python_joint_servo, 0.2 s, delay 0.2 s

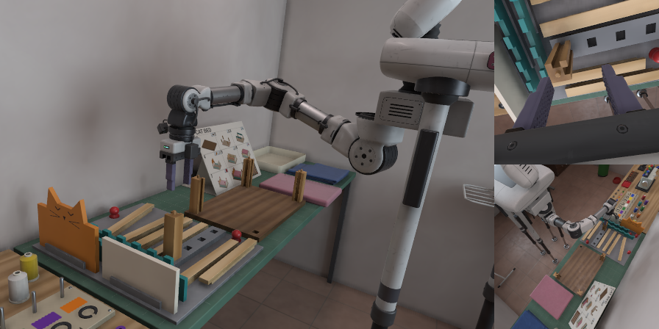R joints 14 109 -92 96 -71 86 81, 670 301 993, 0 0 -100, 0 -100 0, 57. Torso joints 633. Base. Camera 96 1020 1318, 45 -85 -27, -87 -49 10
arm.servo_j([0.246, 1.904, -1.609, 1.673, -1.243, 1.501, 1.410])
arm.gripper.move(0.057)
torso.move(0.633)
base.move(0.000, 0.000, 0.000)

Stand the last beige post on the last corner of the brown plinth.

arm.servo_j([0.158, 1.860, -1.670, 1.674, -1.291, 1.443, 1.484])
